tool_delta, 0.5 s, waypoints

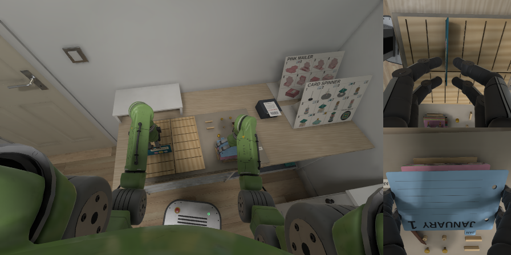R 227 791 344, 0 100 2, -99 0 -16, 126, tips 18 -80 142, 18 82 141, -18 82 141, -18 -81 142. L -185 703 332, 1 100 0, -15 1 99, 15, tips 18 16 146, 18 -15 146, -18 -16 147, -18 16 147. Base. Camera 862, 0 86 52, 100 0 0

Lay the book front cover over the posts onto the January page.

R502498513500502501500t500523507i500462510m500462509r500540509 L514499511500501500501t500501500i500501500m500500500r500500500 B500500500
